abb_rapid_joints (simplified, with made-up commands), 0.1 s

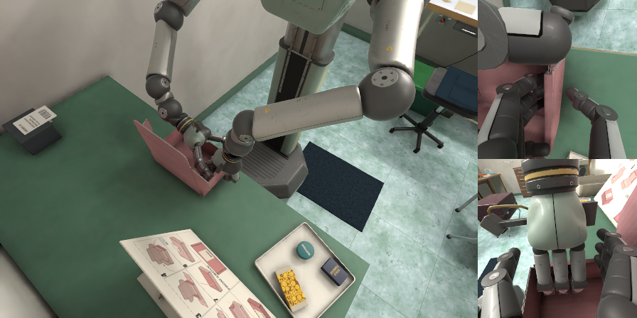R joints 41 26 -64 75 -41 24 118, 526 81 879, 0 95 -32, 100 -1 -1, 120, tips 0 -70 145, 23 68 147, 0 68 147, -23 68 146. L joints 81 27 -113 86 -50 0 60, 530 82 811, 1 -24 -97, -1 97 -24, 26, tips 0 23 144, 23 -21 146, 0 -21 146, -23 -21 146. Torso joints 795. Base. Camera 867 364 1577, -46 -30 -84, -63 78 7
T_ROB_R: MoveAbsJ [41.4,26.3,-64.4,74.6,-41.0,23.8,117.5], v10, fine, tool0;
T_ROB_R: g_MoveTo 120.0;
T_ROB_R: Set_thumb [0.0,-69.7,144.9];
T_ROB_R: Set_index [23.0,67.8,146.9];
T_ROB_R: Set_middle [0.0,68.0,146.9];
T_ROB_R: Set_ring [-23.0,68.4,146.0];
T_ROB_L: MoveAbsJ [80.6,26.6,-113.1,86.3,-49.7,-0.1,59.8], v10, fine, tool0;
T_ROB_L: g_MoveTo 25.6;
T_ROB_L: Set_thumb [0.0,22.5,144.5];
T_ROB_L: Set_index [23.0,-20.9,146.5];
T_ROB_L: Set_middle [0.0,-20.8,146.3];
T_ROB_L: Set_ring [-23.0,-20.8,146.1];
Set_torso [795.2];
Set_base [0.0,0.0,0.0];

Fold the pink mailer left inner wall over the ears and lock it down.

T_ROB_R: MoveAbsJ [41.8,25.5,-64.8,72.1,-42.9,24.6,119.6], v150, fine, tool0;
T_ROB_R: g_MoveTo 119.6;
T_ROB_R: Set_thumb [0.0,-69.9,144.9];
T_ROB_R: Set_index [23.0,67.7,147.0];
T_ROB_R: Set_middle [0.0,67.9,146.9];
T_ROB_R: Set_ring [-23.0,75.0,144.1];
T_ROB_L: MoveAbsJ [80.7,26.5,-113.0,86.1,-49.8,0.2,59.7], v10, fine, tool0;
T_ROB_L: g_MoveTo 25.7;
T_ROB_L: Set_thumb [0.0,22.7,144.4];
T_ROB_L: Set_index [23.0,-20.2,146.5];
T_ROB_L: Set_middle [0.0,-20.1,146.2];
T_ROB_L: Set_ring [-23.0,-20.9,146.1];
Set_torso [794.3];
Set_base [0.0,0.1,0.0];
